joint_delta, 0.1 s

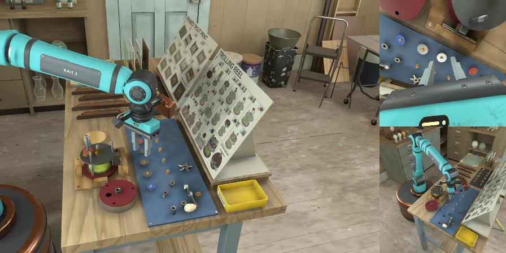R joints 43 8 94 0 78 -61, 555 -466 65, -1 0 -100, -31 95 0, 38. Camera 113 -1252 742, 53 65 -54, 80 -60 6

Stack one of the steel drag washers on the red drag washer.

R498508509501479501500
